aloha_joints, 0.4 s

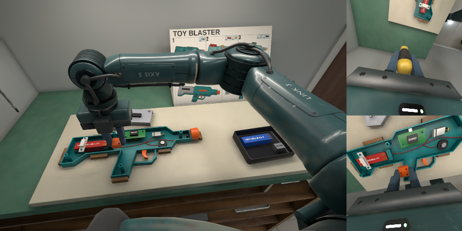R joints 88 10 -87 90 -91 93 -88, 428 28 100, -2 0 -100, -21 -98 0, 24. L joints 110 28 -88 47 95 -110 -81, 586 277 300, 1 0 -100, -98 21 -1, 29. Torso joints 347. Base. Head -19 43. Camera 108 -27 460, 69 -24 -68, -33 -95 0
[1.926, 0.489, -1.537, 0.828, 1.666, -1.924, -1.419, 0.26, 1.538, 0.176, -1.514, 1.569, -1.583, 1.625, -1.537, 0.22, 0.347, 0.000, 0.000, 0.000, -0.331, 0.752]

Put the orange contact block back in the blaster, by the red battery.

[1.926, 0.489, -1.536, 0.828, 1.667, -1.925, -1.419, 0.00, 1.519, 0.032, -1.541, 1.275, -1.626, 1.580, -1.695, 0.00, 0.347, 0.000, 0.000, 0.000, -0.331, 0.752]
